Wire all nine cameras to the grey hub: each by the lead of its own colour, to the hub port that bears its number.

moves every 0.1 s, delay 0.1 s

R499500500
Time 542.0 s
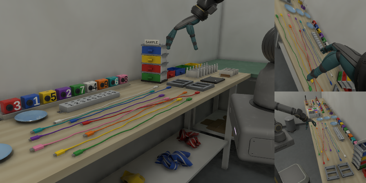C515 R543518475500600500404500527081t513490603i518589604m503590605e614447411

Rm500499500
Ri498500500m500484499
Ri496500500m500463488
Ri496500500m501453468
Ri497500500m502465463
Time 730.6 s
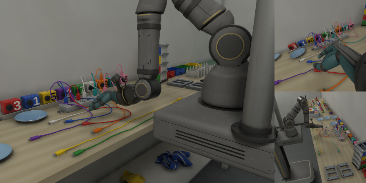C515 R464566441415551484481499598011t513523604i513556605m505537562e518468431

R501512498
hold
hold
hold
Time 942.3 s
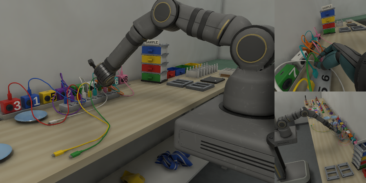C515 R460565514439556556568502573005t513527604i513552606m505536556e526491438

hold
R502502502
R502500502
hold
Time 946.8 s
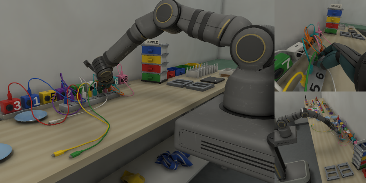C515 R461568514451576543562496578003t515528604i515550605m505537552e527493441

R495506505500499498500
R497507503
R501507500500499499500
R503507498500499499500
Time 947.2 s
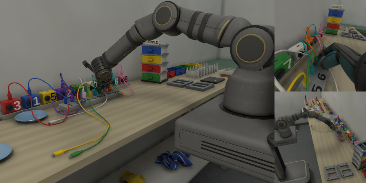C515 R460569514452576543562495579003t516528604i515550605m505537552e527494441

hold
R501507500
hold
hold
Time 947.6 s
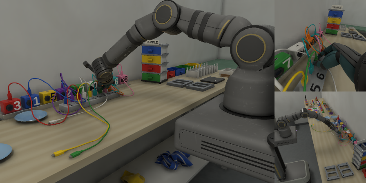C515 R461569514452576543561494579003t516528604i515550605m505537552e527494441

hold
R500503501
R500500500500500500500t499517494i501483493m500500502
R500499500t498504498i499495498m500500505
Rt497496500i498504500m500498507
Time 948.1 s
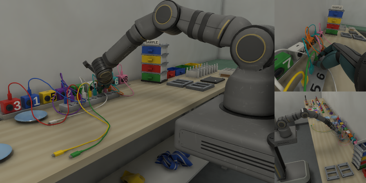C515 R461569514452576543561494579003t516528604i515550605m505537553e527494441

R499499502499501501500t497495500i498506500m500499507
R499498503497501502500t497494500i498505500m500499504
R498497504496502503500i498505500m500500502
R498496504496502503500t499494501m500501502
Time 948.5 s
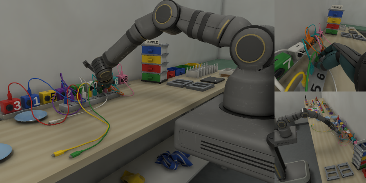C515 R461568514451576543561495579006t512526604i513553605m505536561e527493441

R498497503497502502500t501494501i499506501
Ri499506501
R499499502t502494501i499506501
Ri499506501
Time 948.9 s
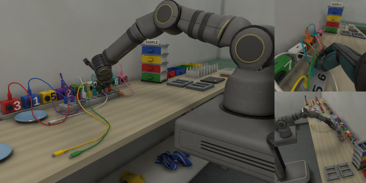C515 R460568515450577541563500577009t511524604i513554605m505537562e528493442

Rt503494501
Ri499506501
Rt503499501i500502501
Rt502503501i500498501
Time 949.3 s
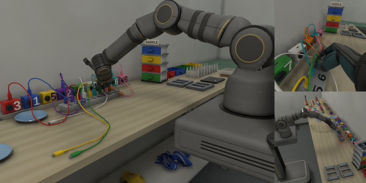C515 R460567515450577541563500577010t511523604i513555605m505537562e528493442

R500500501t502503501i501496501
R501500500t501504500i501494500
Rt500506500i501493500
R501500500t500506499i500493498
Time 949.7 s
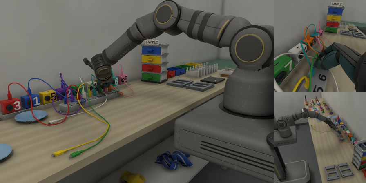C515 R460567515450577541563500577006t513526605i513552606m505537562e528494442

R501501500t502518494i503481493m500500498
R500502500t503529488i506471486m500500497
R500503500t503532485i506469483
R500505500m500500497
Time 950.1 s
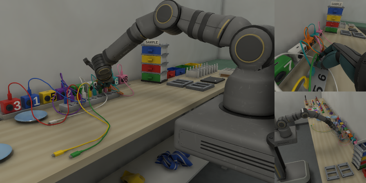C515 R460568515450577541563500577003t513527605i513550606m505537561e528493442

R499506501
R498507501m500500497
R498507502
R498507502
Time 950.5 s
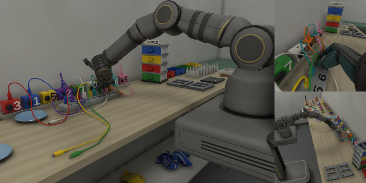C515 R460568515450576541563500577003t513528605i514550606m505537558e527494442

R499507501t503531485m500500498
R502507498
R505507496
R505507496m500500498
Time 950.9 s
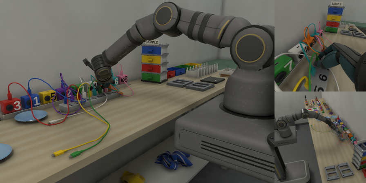C515 R460568515450576541563500577003t514528605i514550606m505537555e527495442

R503507497
R498506501
R496506503
R495506503
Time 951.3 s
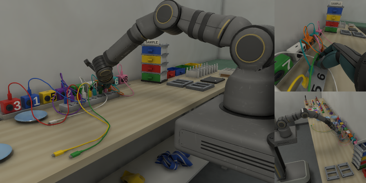C515 R461569514450576541563499577003t515528605i514550606m505537554e528494442

hold
R500505499
R503505497
hold
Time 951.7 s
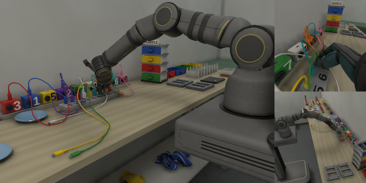C515 R460569515450576541563500577003t514528605i514550606m505537554e527495442

R502506498
R500506500
R498506501
hold
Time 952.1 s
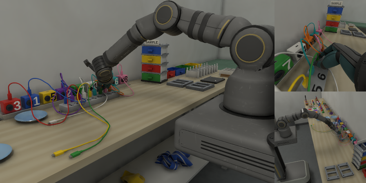C515 R461569515450576541563499577003t514528605i514550606m505537554e527494442

hold
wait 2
R500503500t502528487i505472486
R500500500500500500500t500515494i502485493m500500503
R501499500t499500499i500500499m500500504
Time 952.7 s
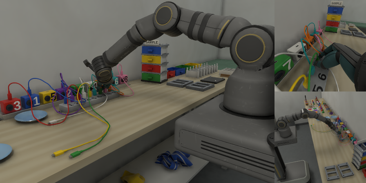C515 R460569515450576541563499577003t514528605i513550606m505537554e527495442

R501499499t498495500i499506500m500500507
R505494497t498495500i499507500
R509487493501500502500t498495500m500500504
R517474486502499505500i499506500
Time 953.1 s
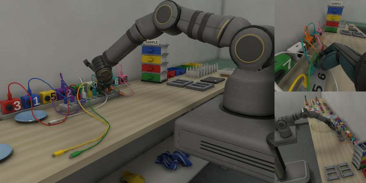C515 R461568514450576542563499577009t513524605i513554605m505537561e527494442

R523462477503498508500t500499500i500503500m500500501
R525453466506497511500i500499500
R521449458508496514500
R506452449510494515500
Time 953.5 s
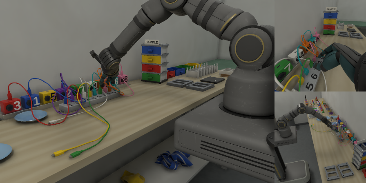C515 R467557507443570544562501579013t512522605i512557606m505537562e532479438

R491457444510493515500t500501500
R474464440511491514500
R463471438511490513500
R459477435511487511500
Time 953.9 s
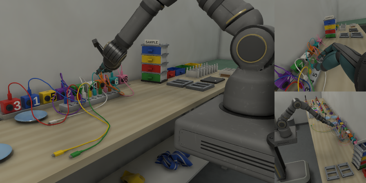C515 R464543490430555546555501583012t512522605i512556606m505537562e537466429

R461484433511485509500
R471491430510483507500
R482499428509480505500
R496508426508477502500
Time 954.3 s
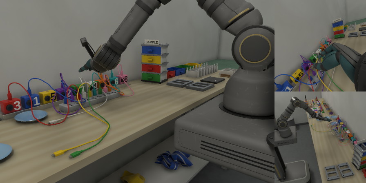C515 R452538469418543539542496591012t512523605i512556606m505537562e534465422

R507515426507475500500
R515521426506472499500
R520523427504469497500
R522524428502466496500
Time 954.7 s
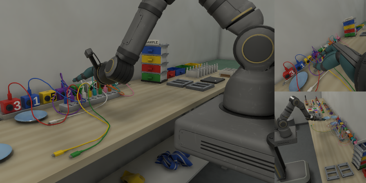C515 R453542446410540519516489598012t512523605i512556606m505537562e534463417

R523525430501463494500
R522525430499461493500
R521526431498459492500
R521527431496457492500
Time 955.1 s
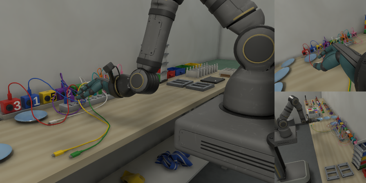C515 R460550422412545485477488597011t512523605i512556606m505537562e534462414

R520530434495457492500
R517533441494460493500
R514536451495466494500
R510537466496476495500
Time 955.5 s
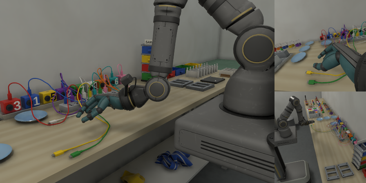C515 R466559401431550448438495578011t512523605i512556606m505537562e533464416

R506534479497484497500
R504527489
R502519496
R501511499
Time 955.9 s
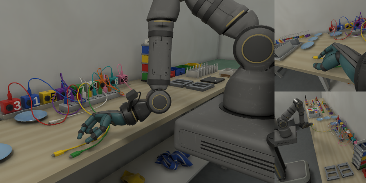C515 R469570393443550435425500566011t512523605i512556606m505537562e527472420

hold
hold
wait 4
R497502501i500499500
R494505501
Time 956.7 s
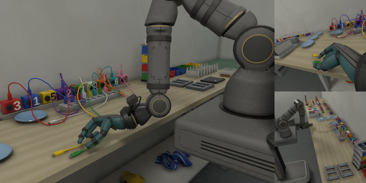C515 R469572393443550434424500565011t512523605i512556606m505537562e525474421

R490509501500499500500
R488512500
R489514500
R491514500
